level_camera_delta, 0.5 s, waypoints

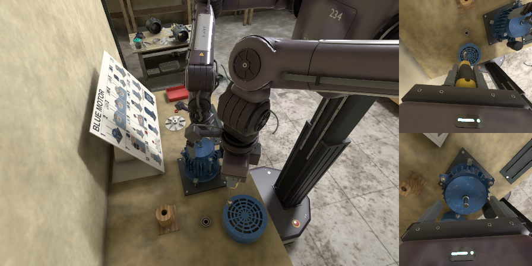R -12 609 484, 0 100 0, 52 0 85, 110. L 65 435 249, 1 100 1, 20 -1 98, 33. Base. Camera 821, -2 75 66, 100 3 0

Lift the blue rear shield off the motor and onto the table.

R500513500500500500456 L500500501500500500467 B500500500
